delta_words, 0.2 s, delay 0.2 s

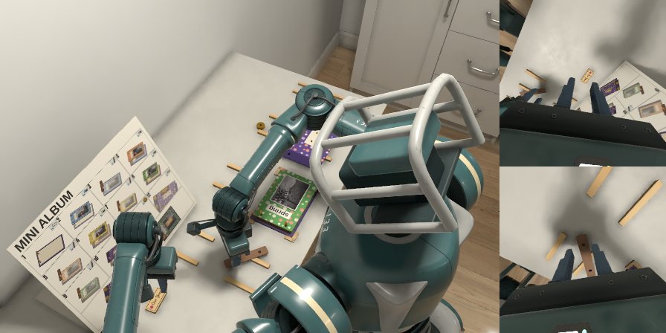R -47 1100 627, 0 100 0, -36 0 93, 35. L -200 965 479, 0 100 -1, -100 0 4, 30. Base. Camera 1149, 0 77 63, 100 0 0

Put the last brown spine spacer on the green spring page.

R right 5 down 27 away 3 tipaway 0 L right 0 B500500500
